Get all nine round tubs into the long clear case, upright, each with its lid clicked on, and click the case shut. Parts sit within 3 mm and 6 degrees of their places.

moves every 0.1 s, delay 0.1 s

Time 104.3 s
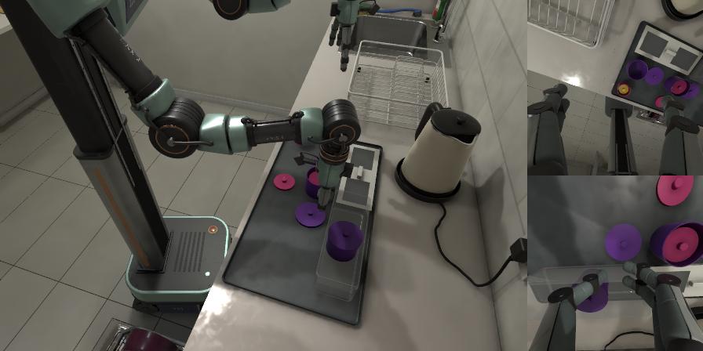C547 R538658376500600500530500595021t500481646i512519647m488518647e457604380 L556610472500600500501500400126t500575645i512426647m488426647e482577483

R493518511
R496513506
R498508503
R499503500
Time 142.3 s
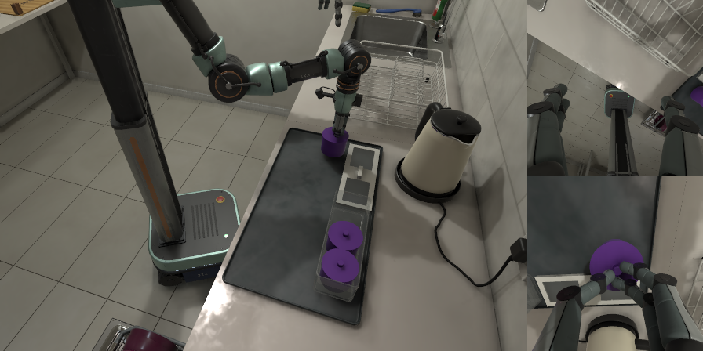C547 R559656438500600501530499595000t500491645i512514647m488502645e480604425 L560610545500600500521500402126t500575645i512426647m488426647e484578541

R498479455
R499479454
R499478453
R498480454
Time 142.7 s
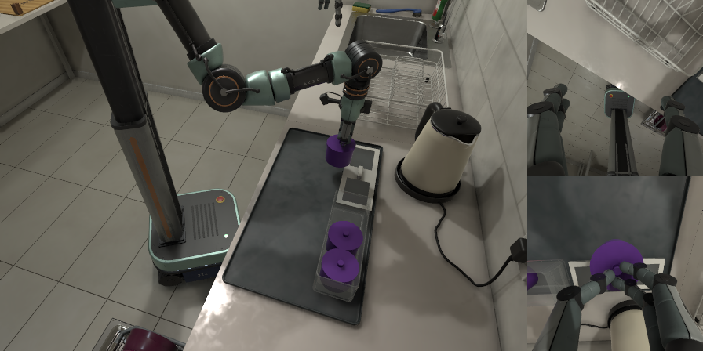C547 R559647418500600501530499595000t500491645i512514647m488502645e480599407 L560610545500600500521500402126t500575645i512426647m488426647e484578541

R498482453
R499484452
R499487452
R499490452
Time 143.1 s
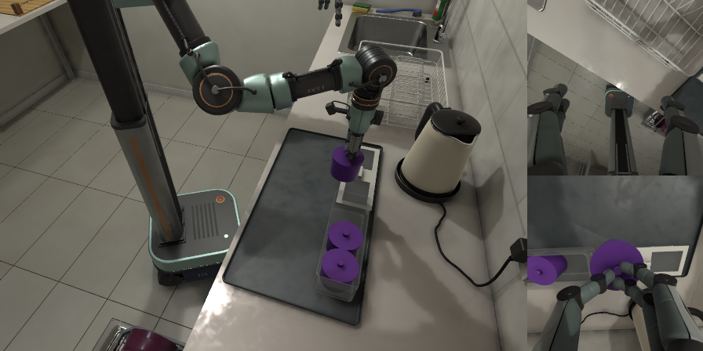C547 R559641399500600501530499595000t500491645i512514647m488502645e479593395 L560610545500600500521500402126t500575645i512426647m488426647e484578541

R498494456
R498497461
R498499468
R499500475
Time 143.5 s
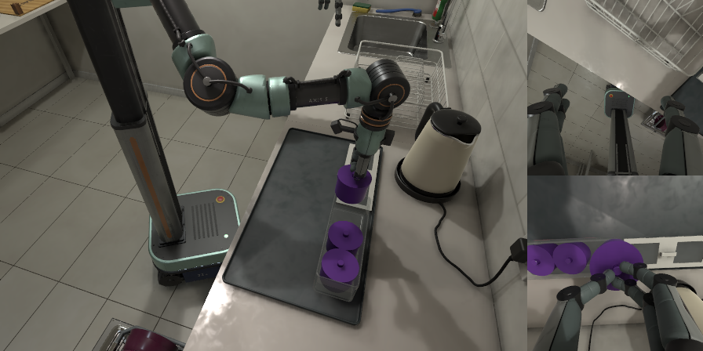C547 R558640378500600501530499595000t500491645i512514647m488502645e479583383 L560610545500600500521500402126t500575645i512426647m488426647e484578541

R499500484
R498499491
R498499497
hold
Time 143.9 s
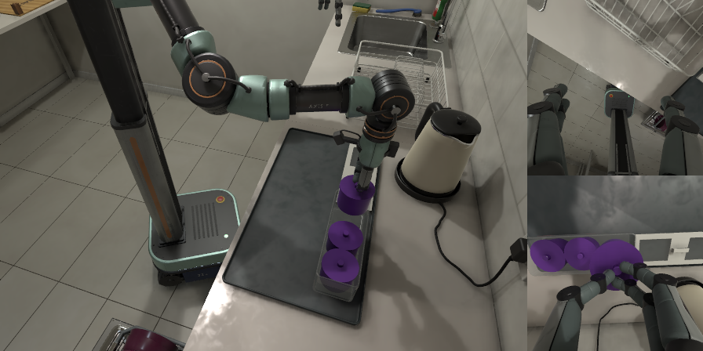C547 R559640373500600501530499595000t500491645i512514647m488502645e479582382 L560610545500600500521500402126t500575645i512426647m488426647e484578541

hold
hold
hold
hold
R498498502
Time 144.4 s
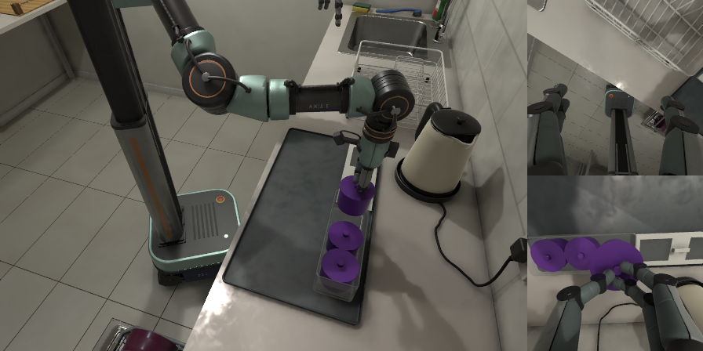C547 R559640373500600501530500595000t500491645i512514647m488502645e479582382 L560610545500600500521500402126t500575645i512426647m488426647e484578541

hold
hold
hold
hold
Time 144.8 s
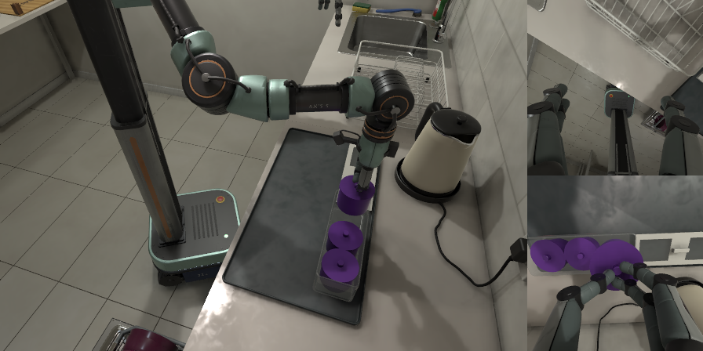C547 R559640373500600501530500595000t500491645i512514647m488502645e479582382 L560610545500600500521500402126t500575645i512426647m488426647e484578541

R498501501
R498504501
R498511500502500500500
R498516499503500499500
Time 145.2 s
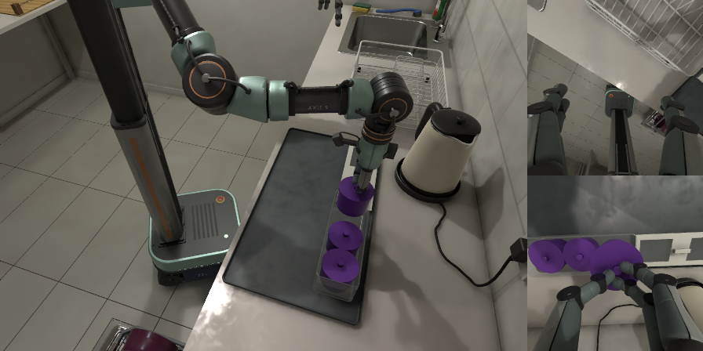C547 R558643373500600502530498595000t500491645i512514647m488502645e479582383 L560610545500600500521500402126t500575645i512426647m488426647e484578541

R498521499502500499500
R498524500501500500500
R499523501501500500500
R499520501
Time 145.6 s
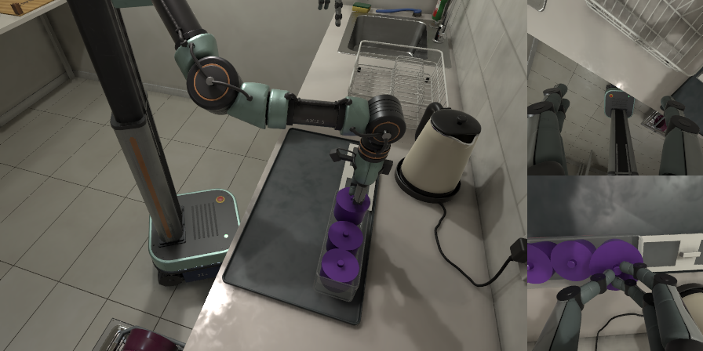C547 R559654373500600505530496595000t500491645i512514647m488502645e480585386 L560610545500600500521500402126t500575645i512426647m488426647e484578541

R498517501
R498512501
R498508501
R498503501
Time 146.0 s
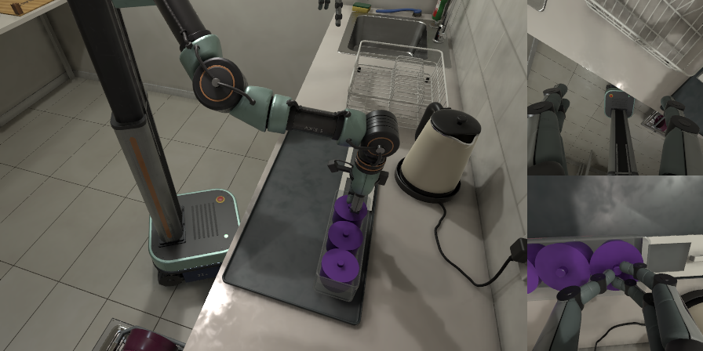C547 R559661373500600505530495595000t500491645i512514647m488502645e482587389 L560610545500600500521500402126t500575645i512426647m488426647e484578541

R498500501
Rt500506498i500490496
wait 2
Rt500503499i500495499
R499498500t500500499i500500501m500499500
Rt500498500i500502500m500502500
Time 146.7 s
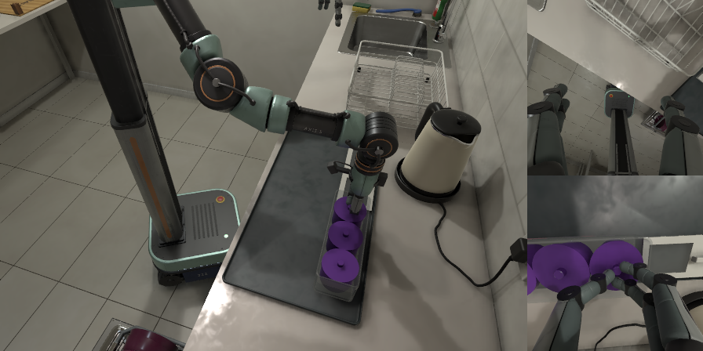C547 R558661373500600505530496595001t500491645i512515647m488502645e482587389 L560610545500600500521500402126t500575645i512426647m488426647e484578541

R499497501t500497500i500503500m500503500
R498494501t500496500i500504499m500505500
R498489500t500493500i500506499m500512501
R496481496497500500500i500503499m500512501
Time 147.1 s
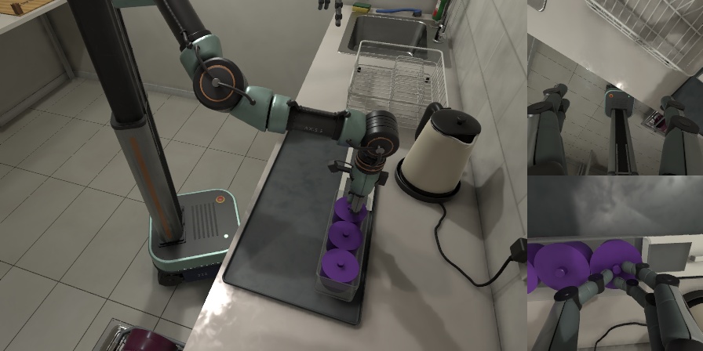C547 R559659373500600505530496595009t500486645i512519647m488506645e481586388 L560610545500600500521500402126t500575645i512426647m488426647e484578541

R494474490495500500500t500495500i500499500m500511501
R491474481m500506501
R489478471m500504501
R486483460i500499500m500502501
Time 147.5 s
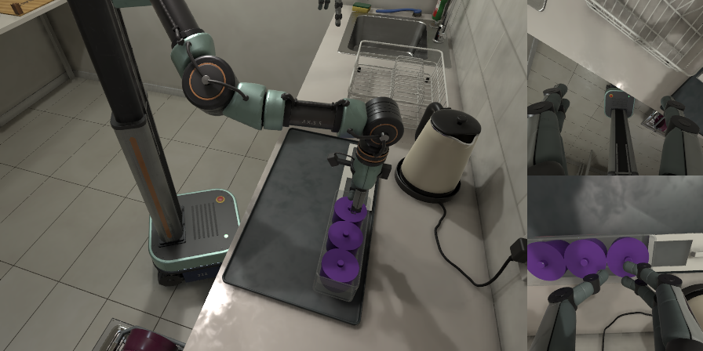C547 R556649364500600500530500595019t500482645i512518647m488517646e477581381 L560610545500600500521500402126t500575645i512426647m488426647e484578541

R483489455
R484493455
R484496458
R486498465
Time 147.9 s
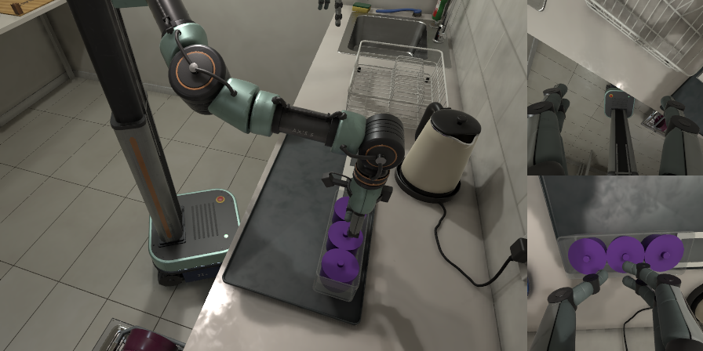C547 R549646344500600501530499595020t500481645i512518647m488518647e476574374 L560610544500600500521500402126t500575645i512426647m488426647e484578541

R489500474
R493500482
R495499491
R497499497
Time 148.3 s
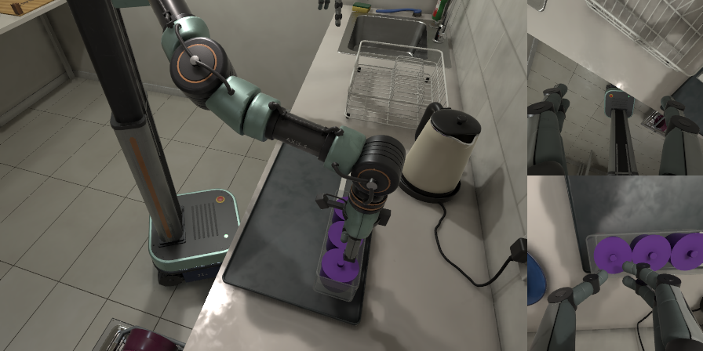C547 R547646335500600501530499595020t500481645i512518647m488518647e478572374 L560610545500600500521500402126t500575645i512426647m488426647e484577541

hold
hold
hold
R498500501 L498501501
R498507501e502509502 L498508501e501507500
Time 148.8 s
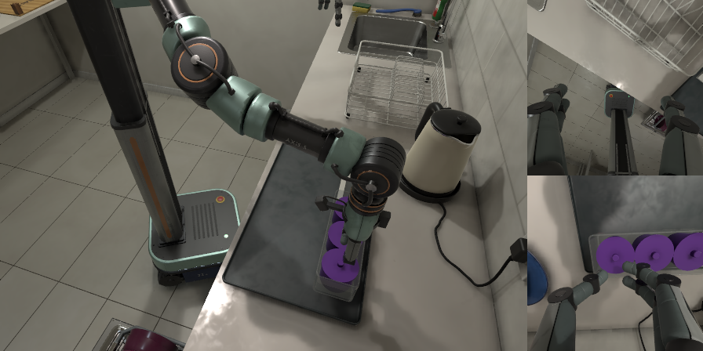C547 R546647335500600500530500595020t500481645i512518647m488518647e478572374 L560610545500600500521500402126t500575645i512426647m488426647e484578541

R498514502e502517501 L498516501e502515500
R498517502e501520501 L499518501e502518501
R499513501e502516501 L499513501e502514501
R498506501e502509501 L498507501
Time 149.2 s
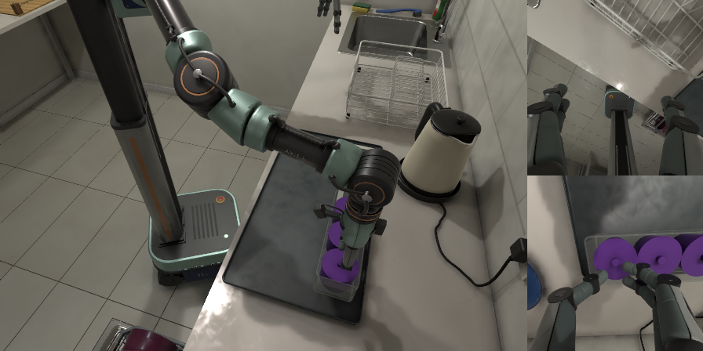C547 R546654335500600500530500595020t500481645i512518647m488518647e478579374 L560617545500600500521500402126t500575645i512426647m488426647e484585541

hold
hold
hold
hold
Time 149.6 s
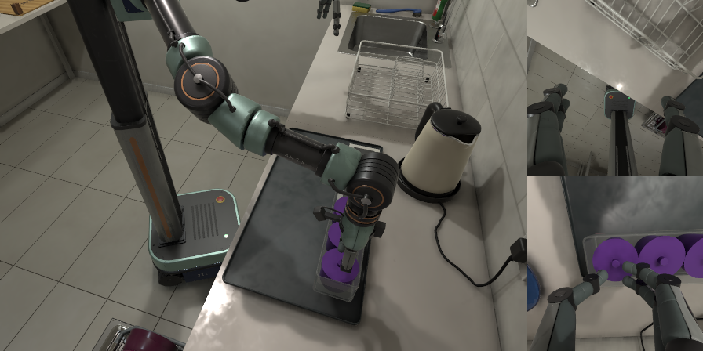C547 R546654335500600500530500595020t500481645i512518647m488518647e478580374 L559618545500600500521500402126t500575645i512426647m488426647e484586541

R499503502 L499499500
R499507502
R499510502
R498511501
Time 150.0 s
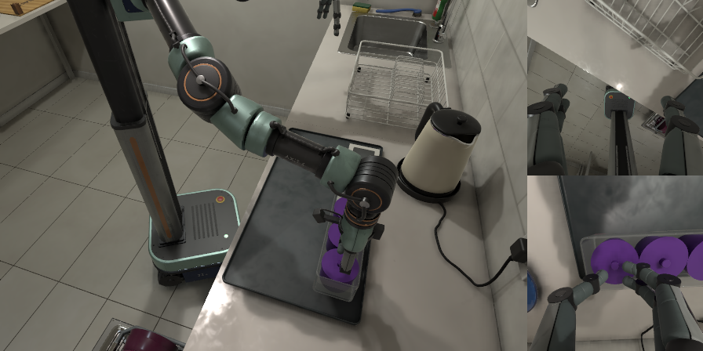C547 R546658335500600500530500595020t500481645i512518647m488518647e479581375 L560618545500600500521500402126t500575645i512426647m488426647e484585541

R498509502
R498505502
hold
R498499501
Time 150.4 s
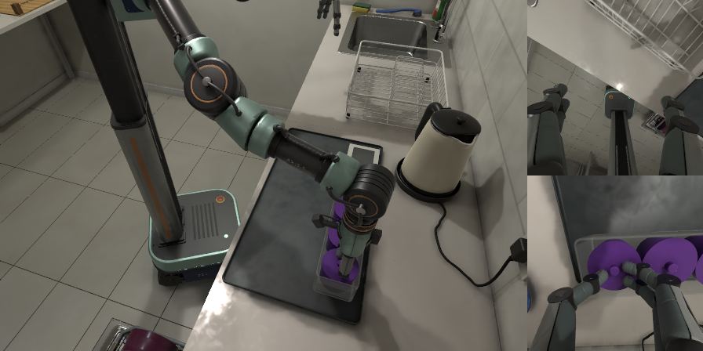C547 R546661335500600500530500595020t500481645i512518647m488518647e481582377 L560618545500600500521500402126t500575645i512426647m488426647e484586541

hold
hold
Rt500504500i500495500m500495500
L499499501
Rm500495500
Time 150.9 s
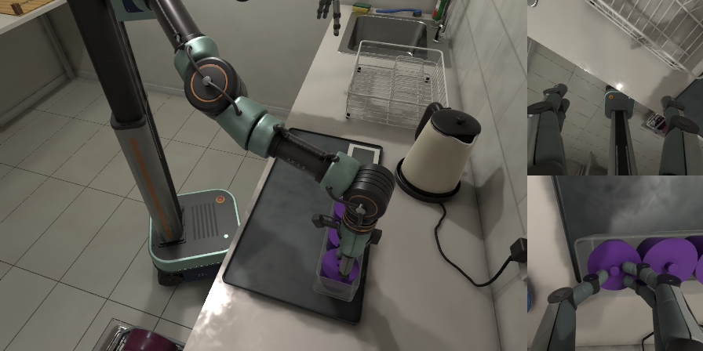C547 R546661335500600500530500595017t500483645i512517647m488517647e481582377 L560618545500600500521500402126t500575645i512426647m488426647e484585541

Rt500504500i500495500m500495500
Rt500504500i500495500m500495500
Rt500499500i500495500m500495500
R497499501i500499500m500495500
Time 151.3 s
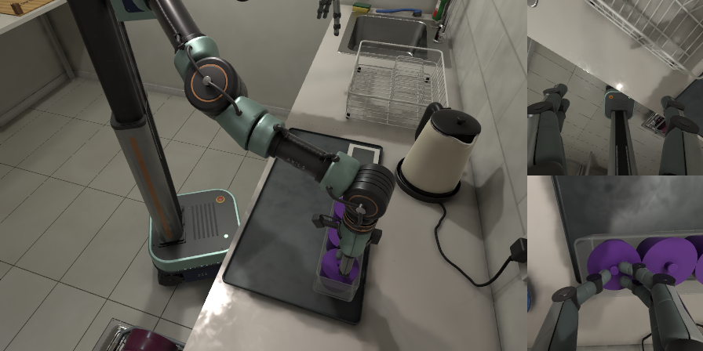C547 R546661335500600500530500595009t500486645i512512647m488511647e481582377 L560618545500600500521500402126t500575645i512426647m488426647e484585541

Rm500495500
Ri500499500m500497500
Rt500504499i500496499m500498499
Rt500507498i500494498m500497498
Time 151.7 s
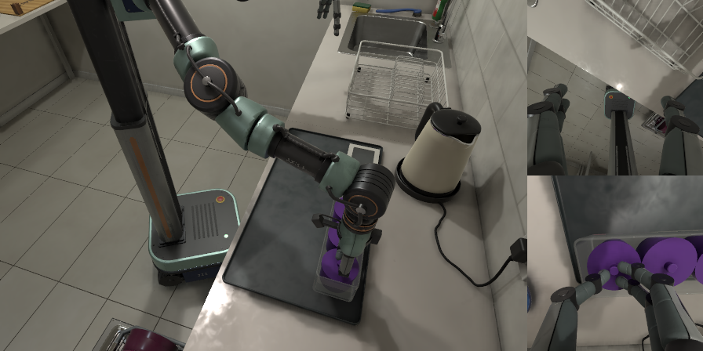C547 R546661335500600500530500595007t500485645i512511647m488506646e481582377 L560618545500600500522500402126t500575645i512426647m488426647e484585541

Rt500509497i500492497m500495497
hold
R498497501i500492497
R498495501i500491497
R499493501
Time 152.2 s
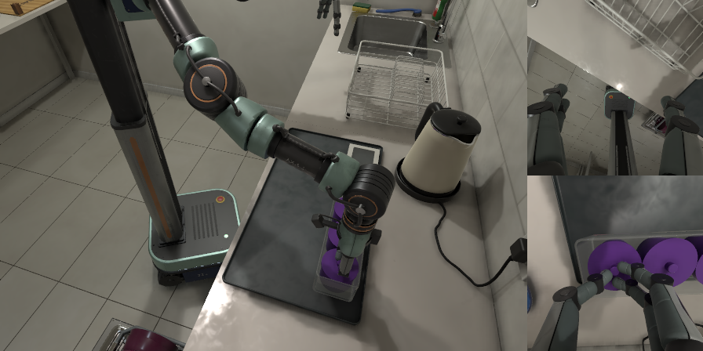C547 R546661335500600500530500595002t500488645i512511647m488502644e481582377 L560618545500600500521500402126t500575645i512426647m488426647e484585541

R499493501
hold
R498497502
hold
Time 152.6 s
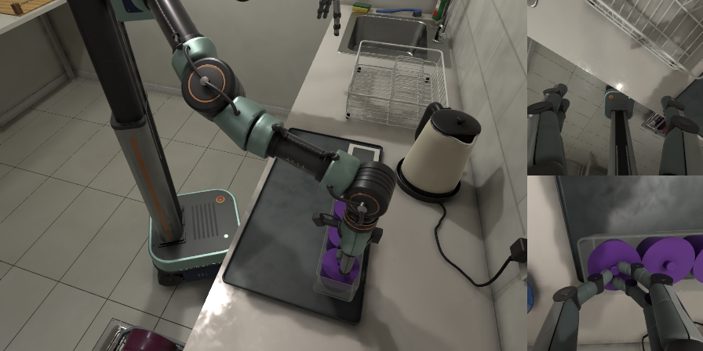C547 R546659335500600500530500595002t500488645i512511647m488502644e480581376 L560618545500600500521500402126t500575645i512426647m488426647e484585541

hold
hold
R497499500501500500500
R496501499503500500500
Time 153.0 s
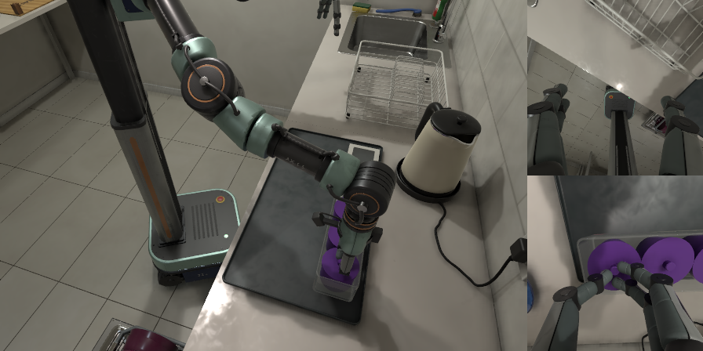C547 R546659335500600500530500595002t500488645i512511647m488502644e480581376 L560618545500600500521500402126t500575645i512426647m488426647e484585541

R497502500
R498501502
R497500502
hold
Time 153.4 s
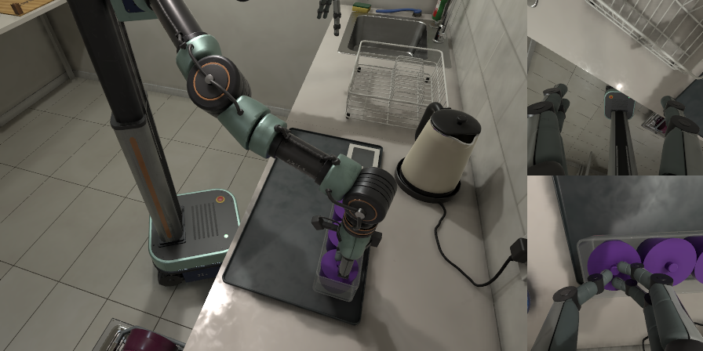C547 R546661335500600503530497595002t500488645i512511647m488502644e482581377 L560618545500600500521500402126t500575645i512426647m488426647e484585541

hold
hold
R498498501t500505498i500493497
Rt500502499i500498499
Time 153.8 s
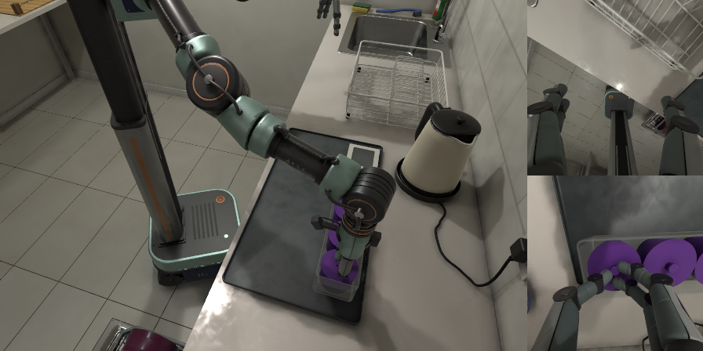C547 R546661335500600503530497595002t500488645i512511647m488502644e482581377 L560618545500600500521500402126t500575645i512426647m488426647e484585541

R498497501t500499500i500501500m500501500
R498496502t500498500i500502500m500503500
R498493502t500496500i500503500m500504500
R498490501t500495500i500504500m500505501
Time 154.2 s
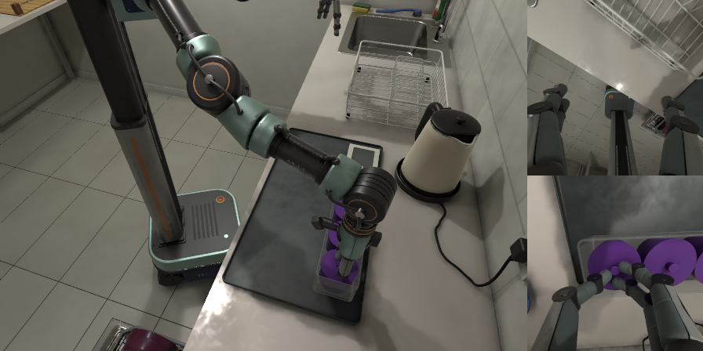C547 R546660335500600503530497595005t500486645i512513647m488503644e482581377 L560618545500600500521500402126t500575645i512426647m488426647e484585541

R499485503498501500500t500490501i500511500m500516502
R500481508497502500500t500493500i500509499m500516502
R501480513498503500500m500514502
R503483518500505500500t500498500
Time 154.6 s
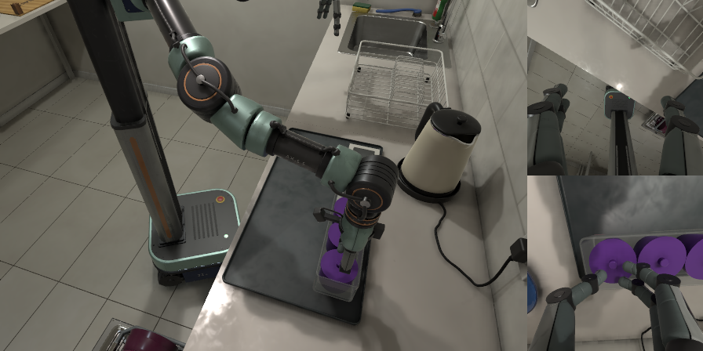C547 R547654336500600500532500595025t500478645i512521647m488517646e476580373 L560618545500600500521500402126t500575645i512426647m488426647e484585541

R506487524500509500500i500501500
R508491528500512500500m500502500
R509495532500514500500
R510497534500516500500
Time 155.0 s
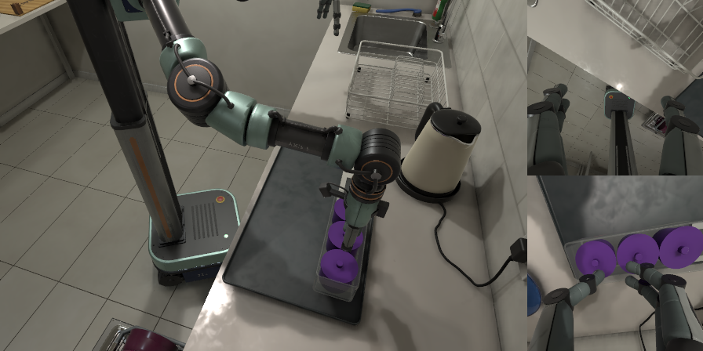C547 R550649347500600500546501589029t500476645i512523646m488522646e475581373 L560618545500600500521500402126t500575645i512426647m488426647e484585541

R510499533500518499500
R509500531501518499500
R508502530501518500500
R508503529500518500500
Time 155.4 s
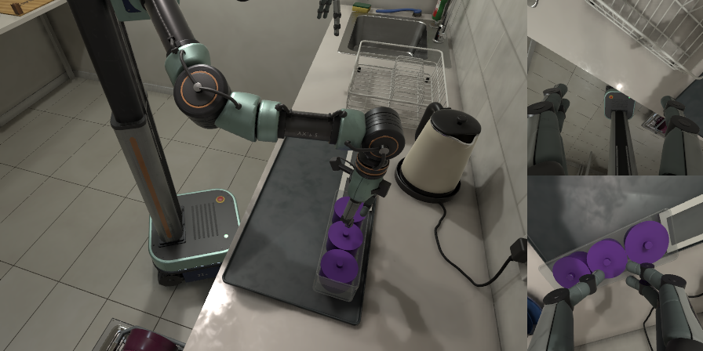C547 R555650361500600500567500574030t500476645i512523646m488523646e477586378 L560618545500600500521500402126t500575645i512426647m488426647e484585541

R509503529500518500500
R508503527500518500500
R508504527500518500500
R507505527500517500500
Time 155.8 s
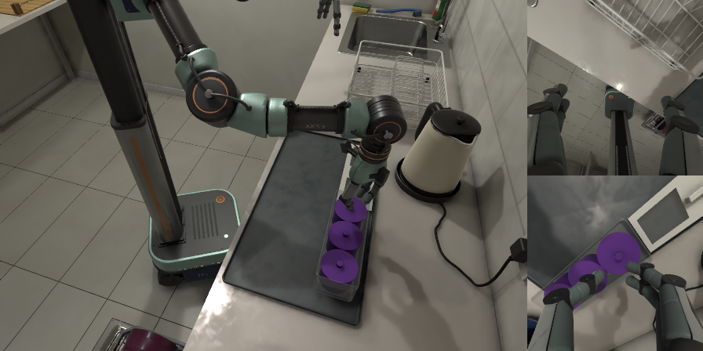C547 R559652373500600500585500553030t500476645i512523646m488523646e480592385 L560618545500600500521500402126t500575645i512426647m488426647e484585541

R507505527500518500500
R508505527500518500500
R508505528500518499500
R508506528500518499500
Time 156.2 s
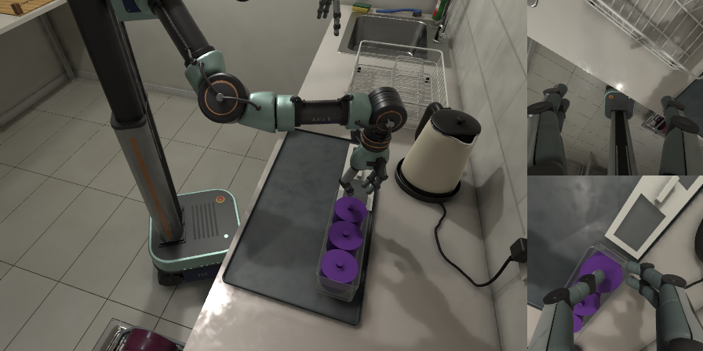C547 R563655385500600500596500528030t500476645i512523646m488523646e484596393 L560618545500600500521500402126t500575645i512426647m488426647e484585541

R508506528500517500500
R509507530500518500500
R509508532500518500500
R509509533500518500500
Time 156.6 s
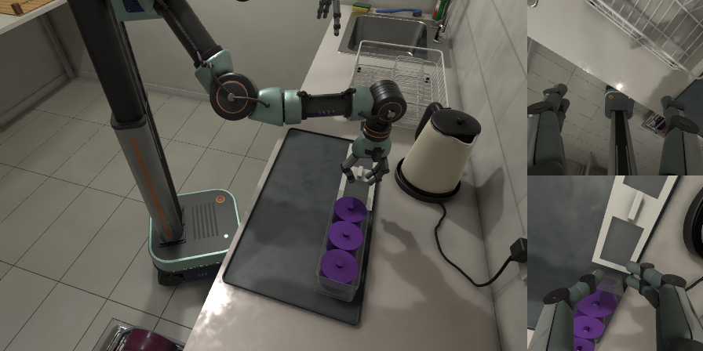C547 R568658397500600500600500501030t500476645i512523646m488523646e488599403 L560618545500600500521500402126t500575645i512426647m488426647e484585541

R510509535500517500500
R510510534500515499500
R510509531500513499500
R507507526500510500500
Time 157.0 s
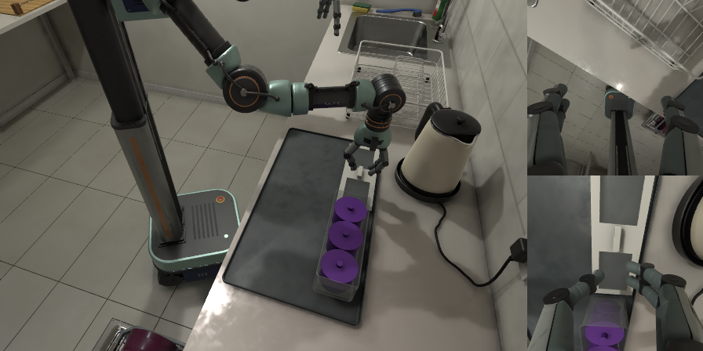C547 R573663412500600500597500476030t500476645i512523646m488523646e493601414 L560618545500600500521500402126t500575645i512426647m488426647e484586541

R505504518500506500500
R502502510
R500500504500501500500
hold
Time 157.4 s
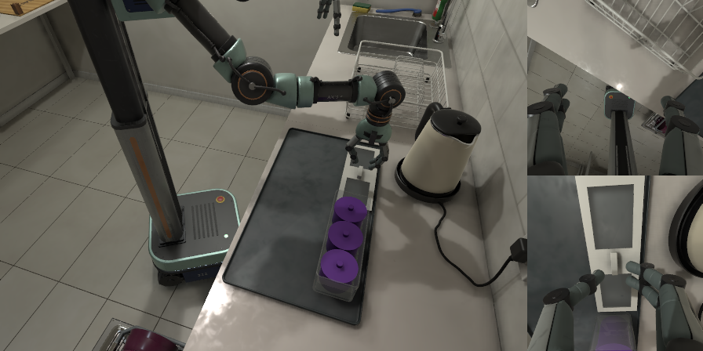C547 R575666418499600500595501469030t500476645i512523646m488523646e496600419 L560618545500600500521500402126t500575645i512426647m488426647e484586541

hold
hold
R498502501
R498506501
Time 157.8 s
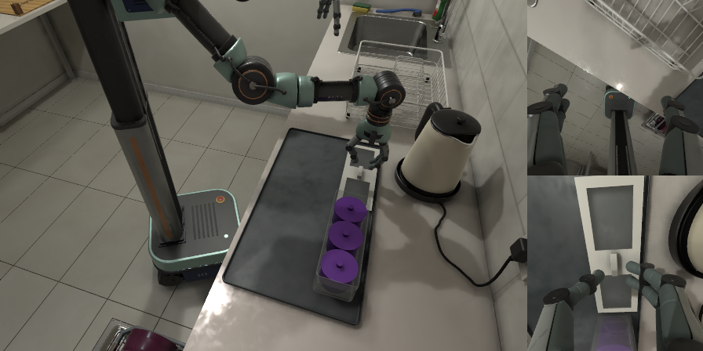C547 R575666418499600500595501468030t500476645i512523646m488523646e496600419 L560618545500600500521500402126t500575645i512426647m488426647e484586541

R499511501
R499514500
R498514501
R498512501
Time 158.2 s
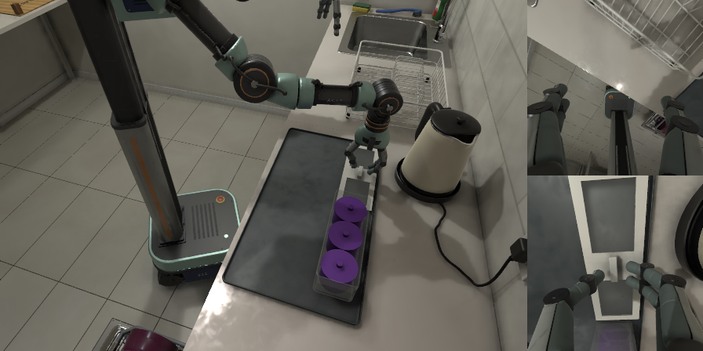C547 R575672418499600500595501468030t500476645i512523646m488523646e497600420 L560618545500600500521500402126t500575645i512426647m488426647e484586541

R498508501
R499504500
hold
hold
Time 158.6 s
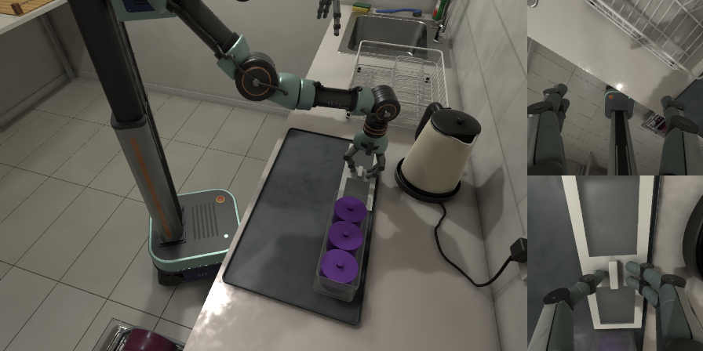C547 R575675418500600500595501468029t500476645i512523646m488523646e497599421 L560618545500600500521500402126t500575645i512426647m488426647e484585541

hold
hold
hold
R498499500m500501501
Ri500501501
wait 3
Rt500504500i500494500m500495500
hold
Rt500504501m500494500
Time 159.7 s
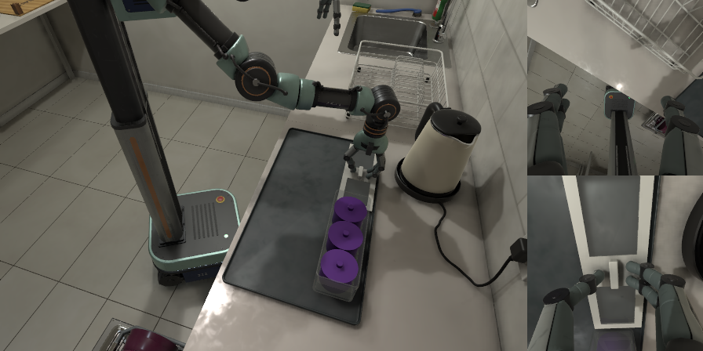C547 R576675418500600500595500468027t500478645i512522647m488522647e497599421 L560618545500600500521500402126t500575645i512426647m488426647e484585541

R498499501t500504501i500494500m500494500
Rt500505500i500494500m500494500
Rt500506500i500494500m500494500
Rt500506500i500494500m500494500
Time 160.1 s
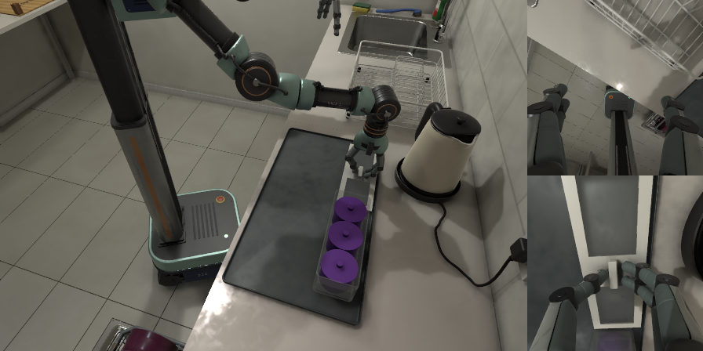C547 R576675418500600500595500468017t500482646i512517647m488516647e497599421 L560618545500600500521500402126t500575645i512426647m488426647e484585541

Rt500501500i500494500m500494500
Ri500494499m500494499
Rt500502499i500498499m500498499
Rt500509497i500496498m500496498
